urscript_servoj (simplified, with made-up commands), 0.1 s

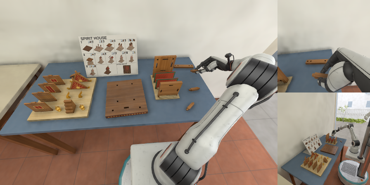R joints 50 39 77 40 73 -69, 657 -349 57, 19 63 -75, 96 -29 0, 4, tips 22 48 176, 22 82 179, 10 64 89, -14 61 79, -31 59 72. Torso joints 354. Base. Head -4 51. Camera 18 149 615, 63 -4 -78, -7 -100 0
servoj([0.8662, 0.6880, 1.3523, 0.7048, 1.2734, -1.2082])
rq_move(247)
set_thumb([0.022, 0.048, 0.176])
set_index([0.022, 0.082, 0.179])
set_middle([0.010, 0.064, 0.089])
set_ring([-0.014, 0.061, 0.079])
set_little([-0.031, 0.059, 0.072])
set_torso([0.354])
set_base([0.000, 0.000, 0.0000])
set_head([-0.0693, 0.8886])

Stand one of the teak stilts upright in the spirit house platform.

servoj([0.8359, 0.5620, 1.4065, 0.6368, 1.2393, -1.1583])
rq_move(255)
set_thumb([0.023, 0.059, 0.174])
set_index([0.024, 0.070, 0.175])
set_middle([0.009, 0.064, 0.089])
set_ring([-0.015, 0.062, 0.079])
set_little([-0.030, 0.059, 0.072])
set_base([0.000, 0.000, -0.0003])
